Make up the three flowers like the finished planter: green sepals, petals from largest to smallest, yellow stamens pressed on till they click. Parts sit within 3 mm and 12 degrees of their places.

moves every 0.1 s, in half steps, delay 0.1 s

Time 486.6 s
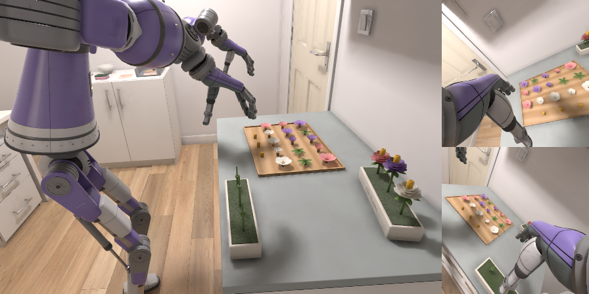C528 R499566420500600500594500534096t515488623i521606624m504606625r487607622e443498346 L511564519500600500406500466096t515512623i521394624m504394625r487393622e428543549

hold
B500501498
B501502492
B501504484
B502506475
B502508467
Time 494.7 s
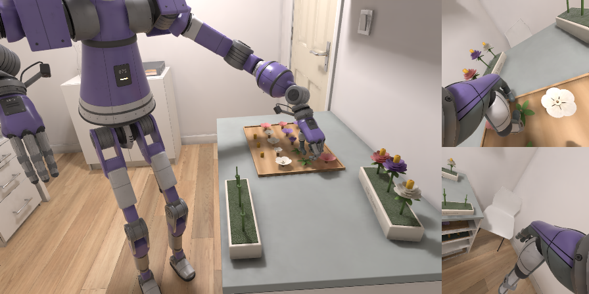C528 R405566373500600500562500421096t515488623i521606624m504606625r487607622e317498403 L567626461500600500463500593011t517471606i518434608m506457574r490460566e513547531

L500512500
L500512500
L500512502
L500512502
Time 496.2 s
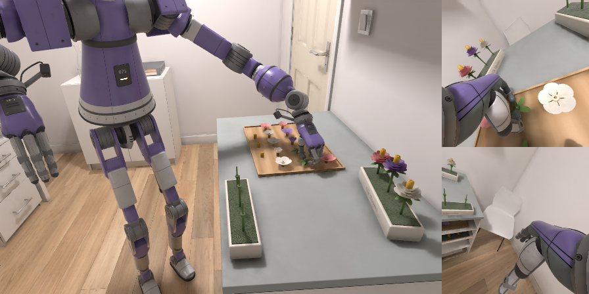C528 R405566373500600500562500421096t515488623i521606624m504606625r487607622e317498403 L567631461500600500463500593011t517471606i518434608m506457574r490460566e511550529

hold
hold
L498500502
L497500504t500497500i500503500
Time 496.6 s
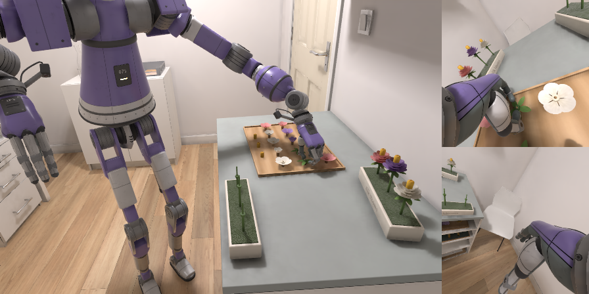C528 R405566373500600500562500421096t515488623i521606624m504606625r487607622e317498403 L567630461500600500463500593011t517472607i518434608m506457574r490460566e511550529

L497500504t500495500i500505500
Li500505500
Li500505500
Li501505500
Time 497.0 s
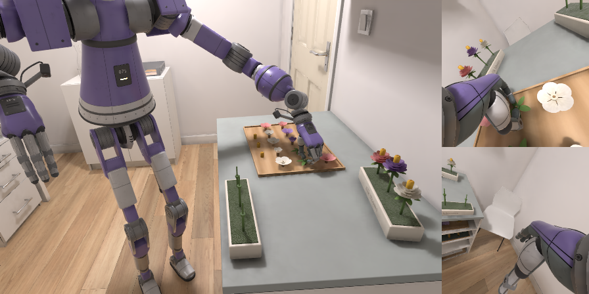C528 R405566373500600500562500421096t515488623i521606624m504606625r487607622e317498403 L567630462500600500463500593005t517468607i518439608m506457574r490460566e511550530

Lt500498500i501505500
Lt500499500i500505500
Lt500503500i500505500
Li500502500
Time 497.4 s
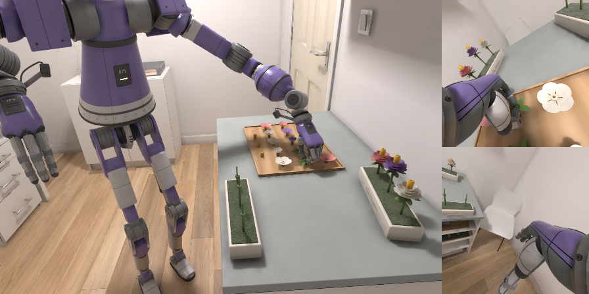C528 R405566373500600500562500421096t515488623i521606624m504606625r487607622e317498403 L567630462500600500463500593001t517467607i519444608m506457574r490460566e511550530

Lt500497498i500501499m500500499r500500499
L500500500t501494498i501502498m500500497r500500497
L500490500
L498476498500498500500i501503499m500500497r500500497
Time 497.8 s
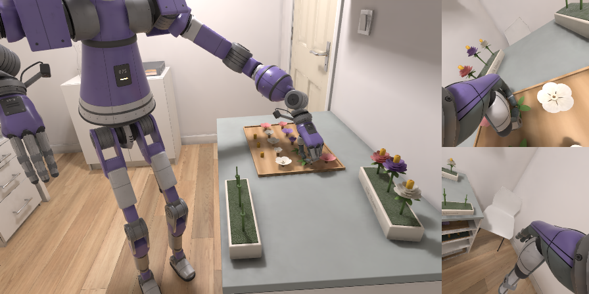C528 R405566373500600500562500421096t515488623i521606624m504606625r487607622e317498403 L567630462500600500463500593001t517466606i519445607m506457573r490460565e511550530

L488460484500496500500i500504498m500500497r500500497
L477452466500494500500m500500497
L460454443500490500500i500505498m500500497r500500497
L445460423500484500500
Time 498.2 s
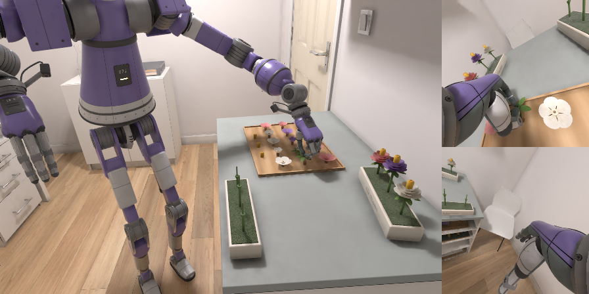C528 R405566373500600500562500421096t515488623i521606624m504606625r487607622e317498403 L564623458500600500461500592000t518466606i519445608m506457569r490460561e513546533

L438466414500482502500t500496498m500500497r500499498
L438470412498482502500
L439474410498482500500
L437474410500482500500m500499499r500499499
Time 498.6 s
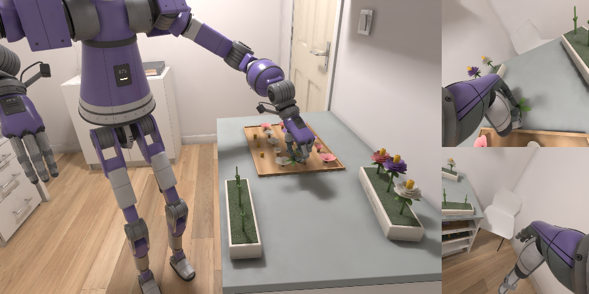C528 R405566373500600500562500421096t515488623i521606624m504606625r487607622e317498403 L550615439500600500449500586000t518465606i519447607m506457566r490459558e513548529

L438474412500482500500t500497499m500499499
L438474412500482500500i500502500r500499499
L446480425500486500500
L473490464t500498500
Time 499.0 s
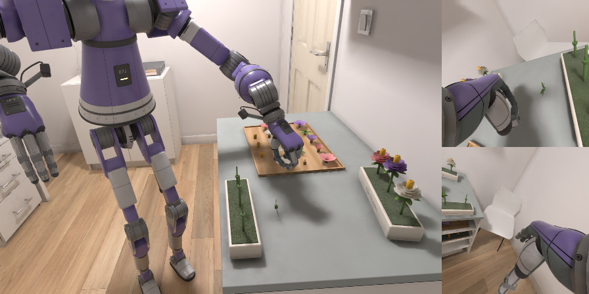C528 R405566373500600500562500421096t515488623i521606624m504606625r487607622e317498403 L538610422500600500439500580000t518462605i519449606m506456564r490458558e508555515

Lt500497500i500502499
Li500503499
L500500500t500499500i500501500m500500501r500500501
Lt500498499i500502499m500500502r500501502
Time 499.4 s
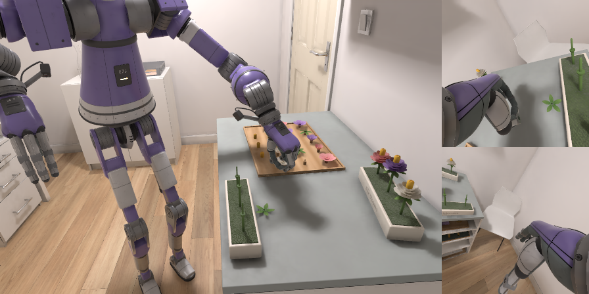C528 R405566373500600500562500421096t515488623i521606624m504606625r487607622e317498403 L535609418500600500437500578000t517461606i519450607m506456564r490457557e507556511

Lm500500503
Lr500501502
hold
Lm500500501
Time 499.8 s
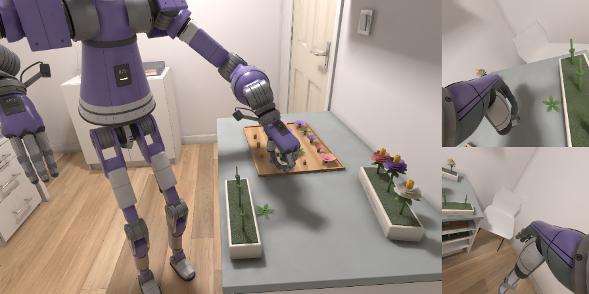C528 R405566373500600500562500421096t515488623i521606624m504606625r487607622e317498403 L535608417500600500437500578000t517461606i519450607m506456567r490459560e507556511

L500502500
L497508495497502504500t500504501i499495500m500500502r500500502
L491516491492504511500t499512502i498483501r500501504
L485528482487508518500t498518501i497478501m500500502r500501505
L480538475485510522500t499516500i498481500m500500502r500501504
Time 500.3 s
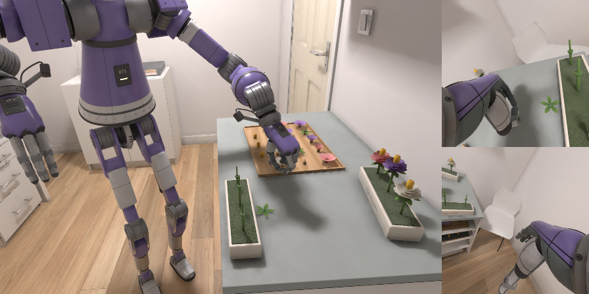C528 R405566373500600500562500421096t515488623i521606624m504606625r487607622e317498403 L534610416496600498438500579001t517465607i519443608m507456569r490459562e506557511

L476544472484512526500t500510500m500501505
L474546470482512528500t500505499r500500501
L474546470480512527500t500502500
L476546470482512526500
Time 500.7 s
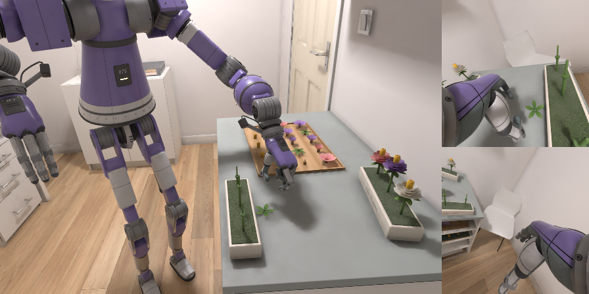C528 R405566373500600500562500421096t515488623i521606624m504606625r487607622e317498403 L528619410477597487445498584026t516482607i516425608m507457573r490460566e504559507

L481542475485510522500
L485540482487508516500
L491530491493504509500
L495518495495502505500
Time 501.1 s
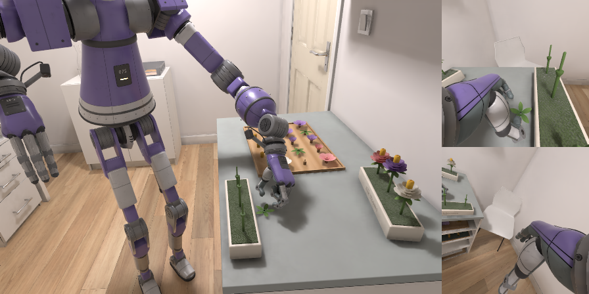C528 R405566373500600500562500421096t515488623i521606624m504606625r487607622e317498403 L523628405461590479452500588026t516482607i516424608m507457574r490460566e500560499

L498508498
L498504500500500500500
hold
hold
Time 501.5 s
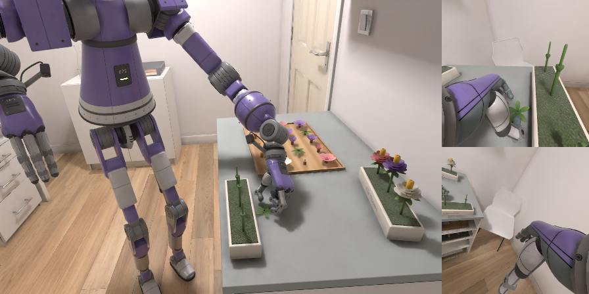C528 R405566373500600500562500421096t515488623i521606624m504606625r487607622e317498403 L522630404458588477453500588026t516482607i516424608m507457574r490460566e498561496

hold
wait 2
L500502500
L502506500
L502510500
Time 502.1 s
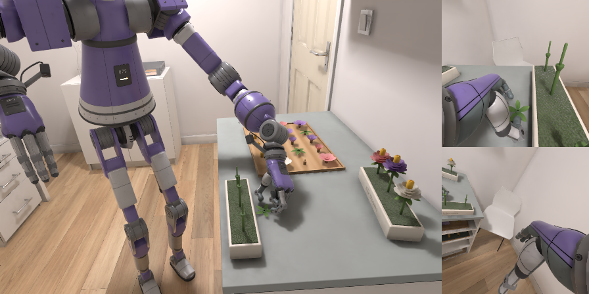C528 R405566373500600500562500421096t515488623i521606624m504606625r487607622e317498403 L522631404459588478453500588026t516482607i516424608m507457574r490460566e498561496

L500512500
L500512500
L500510500
L500512500
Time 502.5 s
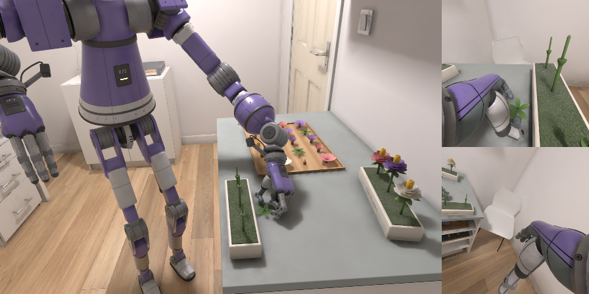C528 R405566373500600500562500421096t515488623i521606624m504606625r487607622e317498403 L523633404459588478453500588026t516482607i516424608m507457574r490460566e497561494

L500512500
L500508500
L500506500
L500500500
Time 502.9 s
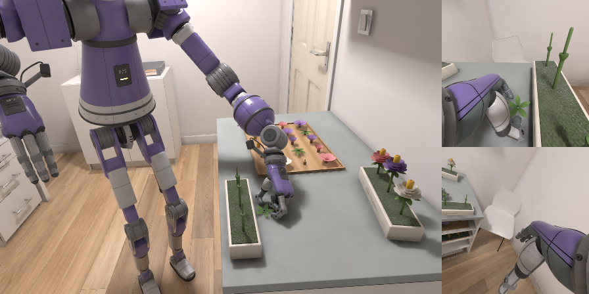C528 R405566373500600500562500421096t515488623i521606624m504606625r487607622e317498403 L523635404459588478453500588026t516482607i516424608m507457574r490460566e496561492

hold
hold
hold
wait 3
L500502500502500498500
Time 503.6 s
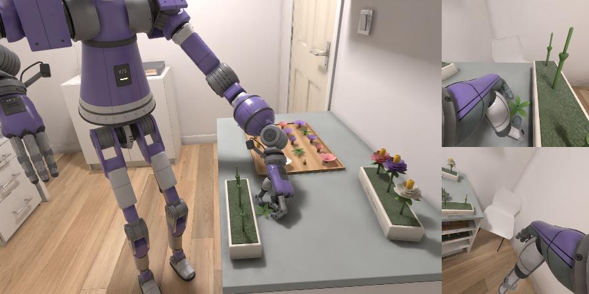C528 R405566373500600500562500421096t515488623i521606624m504606625r487607622e317498403 L523635404459588478453500588026t516482607i517424608m507457574r490460566e496561492

L500504500505500493500
hold
Lt500499500i500501500
Lt500493500i500507500
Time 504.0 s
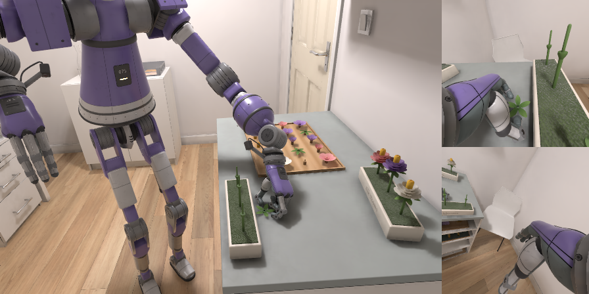C528 R405566373500600500562500421096t515488623i521606624m504606625r487607622e317498403 L523635404462590479453500588026t516482607i517425608m507457574r490460566e497561493

Lt501488500i501512500
L500502500t500498500i500501500r500500499
Lt499498499i500501499m500500497r500500497
Lt499499499i500500499
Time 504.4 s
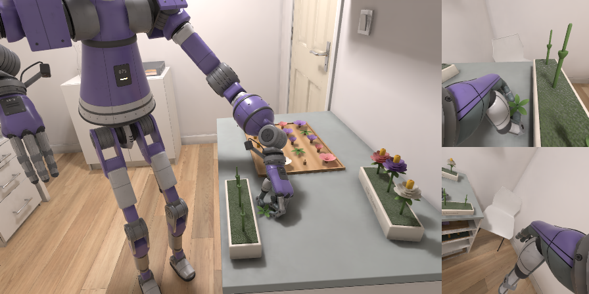C528 R405566373500600500562500421096t515488623i521606624m504606625r487607622e317498403 L523635404462590480453500588016t518475606i517431608m507457574r490460566e497561493

Lm500500497r500500497
Lt500497500i500502500m500500497r500500497
Lt500497500i500503500m500500497
L500500500t500498500i500501500m500500497r500499497
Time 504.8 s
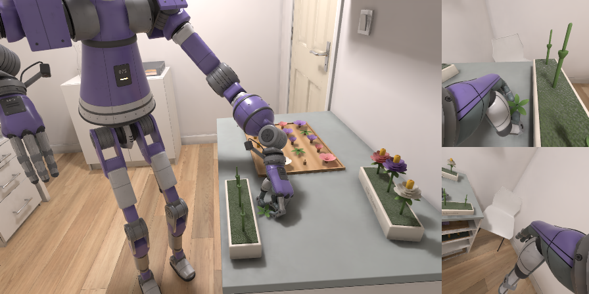C528 R405566373500600500562500421096t515488623i521606624m504606625r487607622e317498403 L523635404462590480453500588014t517474606i517433607m507457570r490460561e496561493

L500492500i500501500m500499498
L502480500t500499500i500501500r500499499
L506466503
L511454506t500499500i500502500r500500501
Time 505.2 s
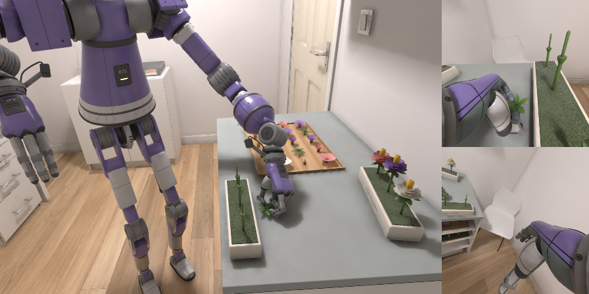C528 R405566373500600500562500421096t515488623i521606624m504606625r487607622e317498403 L523633404462590480453500588012t517472606i517434607m507456567r490459559e497561494

L511458506t500498500m500500501
L508470503500500500500
L504486501i500502499
hold
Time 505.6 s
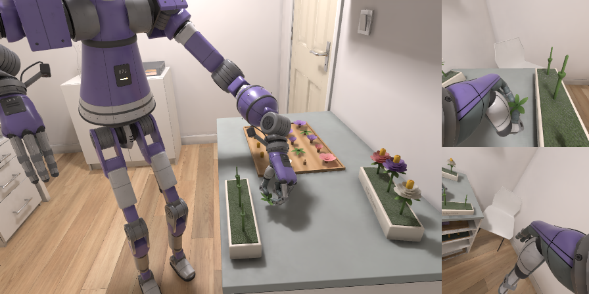C528 R405566373500600500562500421096t515488623i521606624m504606625r487607622e317498403 L525626405462590480453500588011t517471606i517434608m507456568r490459560e501560499

hold
hold
hold
L502500502501502494500
L505498505504504486500
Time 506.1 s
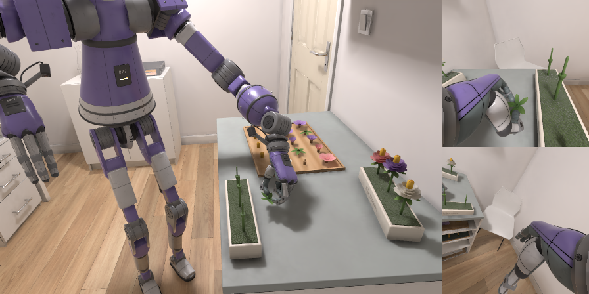C528 R405566373500600500562500421096t515488623i521606624m504606625r487607622e317498403 L525625405462590480453500588011t517471606i517435607m507456568r490459560e501559500

L511496510507506479500
L515496510510510473500
L516496513513510470500
L516496513513510468500
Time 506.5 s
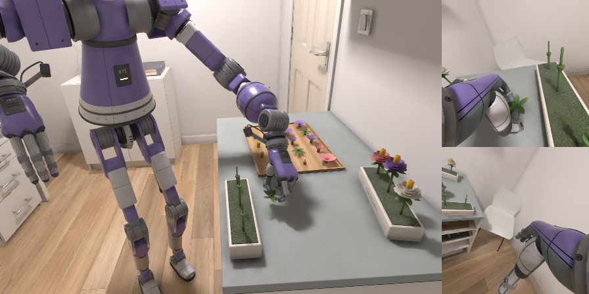C528 R405566373500600500562500421096t515488623i521606624m504606625r487607622e317498403 L528625407477596487458502591011t517471606i517435607m507456568r490459560e503559502

L516496515511512467500
L516496515511512467500
L516498515513512466500
L516498515513510468500
